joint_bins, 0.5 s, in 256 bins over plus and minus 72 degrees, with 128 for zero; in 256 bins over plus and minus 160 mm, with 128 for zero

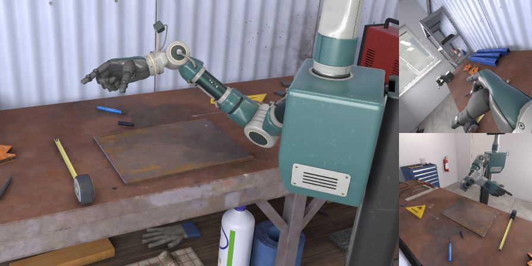R joints 31 35 -5 100 -101 60 -131, 613 -146 265, 10 95 -31, 99 -12 -2, 72, tips 15 -12 123, 16 105 124, 6 44 79, -10 39 71, -21 38 66. Torso joints 766. Camera 2 929 737, 28 -86 -44, -94 -33 6

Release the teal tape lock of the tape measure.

126 129 124 135 115 127 145 170 127 128 128 127 124 129 128 128 124 128 129 125 128 128 125 128
